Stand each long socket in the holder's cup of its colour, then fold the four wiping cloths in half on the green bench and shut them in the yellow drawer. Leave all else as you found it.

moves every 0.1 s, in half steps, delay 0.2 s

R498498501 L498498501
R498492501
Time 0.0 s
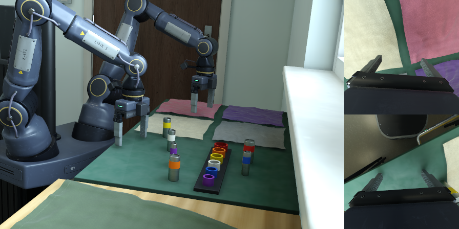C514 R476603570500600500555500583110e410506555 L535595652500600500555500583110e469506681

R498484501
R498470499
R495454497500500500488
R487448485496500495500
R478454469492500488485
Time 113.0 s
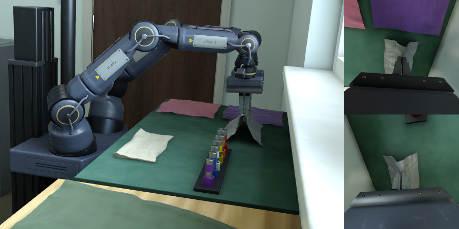C514 R563583593508600498403508523002e479523596 L572584632507600498597493478002e504527680

R482468505498500496500 L482468505498500496500
R484472503 L484470503
R486474503498500498500 L488474503500500496500
R490482501 L492482503
R494488502500500498500 L492488503
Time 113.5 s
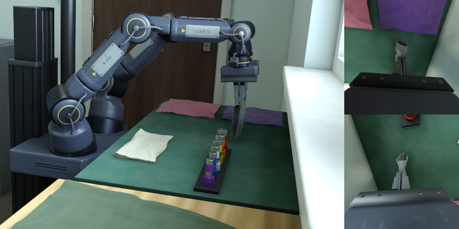C514 R559576594510599497403511523002e474518596 L568576633510599497597489478002e500522683

R496494502 L494494502
hold
L498498500
hold
R498498500
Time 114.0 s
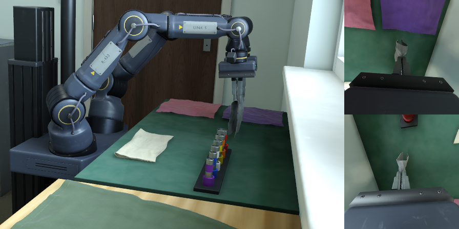C514 R558574594511599497403512522002e473517595 L567574634511599497597489478002e499521683

hold
hold
hold
hold
hold
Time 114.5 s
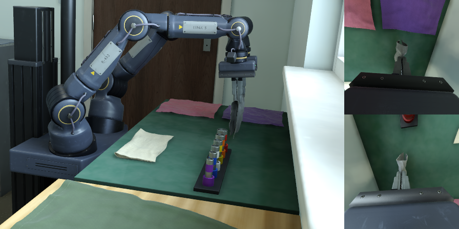C514 R558573594511599497403512522002e473517595 L567574633511599497597489478002e499521683

hold
hold
R494498502 L494498502
R490498503 L490498503
R482498505 L484498505
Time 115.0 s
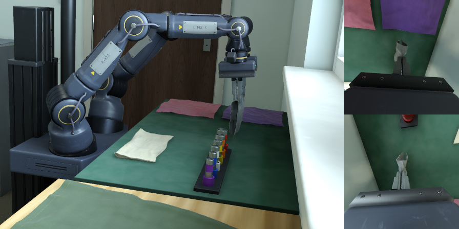C514 R558574594511599497403512522002e473517595 L567574633511599497597489478002e499521683

R476500504 L477498506
R469500508 L469498508
R465498507e469480506 L465498509
R457498511 L459498511
R453498512 L453498512
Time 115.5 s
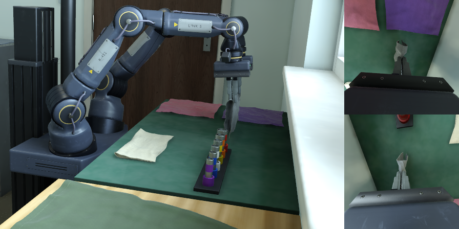C514 R553574596511599497403512523002e466512596 L562574635511599497597488478002e494517688

R451500512 L451500512
R451500512 L451498512
R451500512500498500500 L451498512
R451498512 L451500512500500498500
R453502510 L453502512
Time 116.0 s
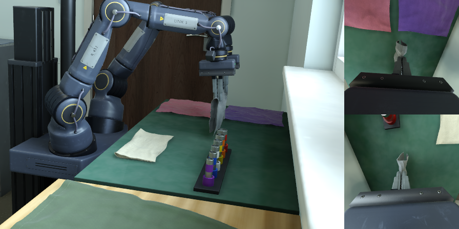C514 R541574599512599497403512522002e455506594 L550574638511599497597488478002e486511695

R455506511498500498500 L455506511
R455512511498500496500 L455512511498500498500
R457516511498500494500 L457516511498500494500
R457520511499500492500 L457518511499500492500
R457520509499500492500 L459520509499500492500
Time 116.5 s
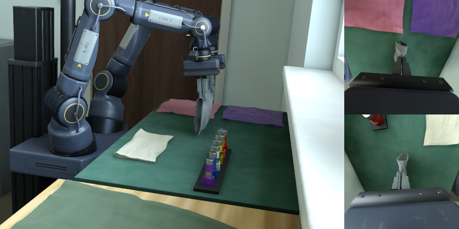C514 R529576602514599497403514522002e444502591 L538576641514599497597486478002e477507701

R459522509498500494500 L459522509499500492500
R459522509498500494500 L459524509497500492500
R459524509499500492500e463494489 L459524509497500492500
R459524509497500490500 L459522509499500490500
R461522509497500488500 L461522509499500490500
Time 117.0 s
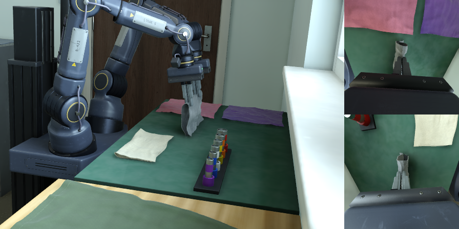C514 R518582605521598495405521521002e433500587 L527582644521598495595478479002e468504707

R461522509497500488500 L461522509497500488500
R459522509497500488500 L459522509497500488500
R459522509497500488500 L459522509497500488500
R461522509499500488500 L461522509497500488500
R461522509497500488500 L461522509497500488500
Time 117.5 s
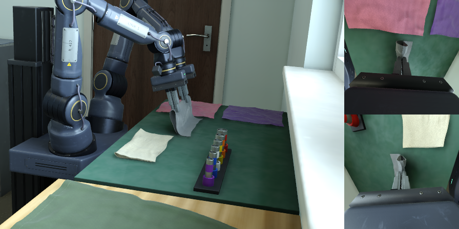C514 R508588607531595493408532521002e424500581 L517588646531595493592468479002e459503712

R459522509497500488500 L459524509497500488500
R459522509497500488500 L459524509497500488500
R461522507497500488500 L461522507497500488500
R461522509497500488500 L463522509499500490500
R465520509499500490500 L465518507499500490500
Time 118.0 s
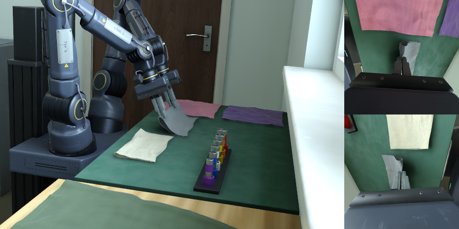C514 R498595609542590490412543520002e419501576 L507595648542590490588457480002e453503716

R469518508499500492500 L469516508499500490500
R476514504499500492500 L475514506499500492500
R480512504498500494500 L480512504498502494500
R484508503498500496500 L484508503
R490504503 L490506503498500498500
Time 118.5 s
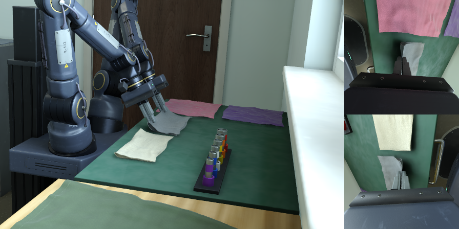C514 R490600611550586489416551519002e417501574 L499600650550586489584449481002e451504717

R494502502500500498500
L498500500
hold
hold
hold
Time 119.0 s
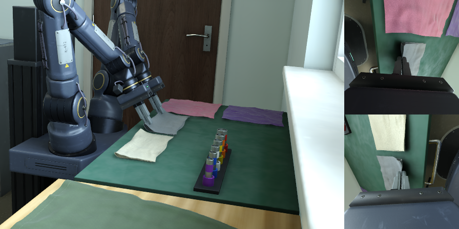C514 R488601611551585489417552518002e417501574 L497601650551585488583448481002e451504718

hold
R500500500
L500500500500500498500
hold
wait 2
R500500500500500500516 L498500500500500500516
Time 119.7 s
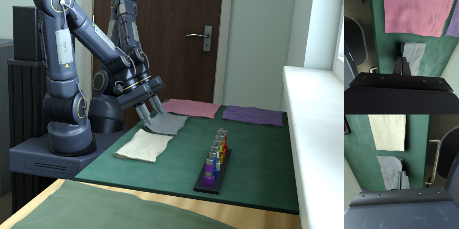C514 R488601611551585488417552519002e417501574 L497601650551585488583447481002e451504717

hold
hold
hold
L500498500
hold
hold
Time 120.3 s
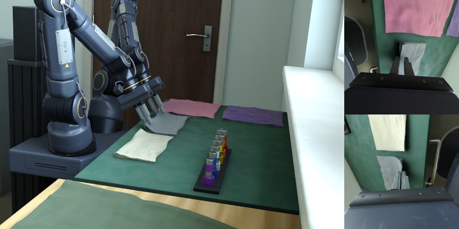C514 R488601611551585489417552519002e417501575 L497601650551585488583447481018e451504717

hold
hold
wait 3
R494490502 L494492502502500502500
R488482503500500502503 L488482503502500504503
R480470504502502504500 L480470504502498504500
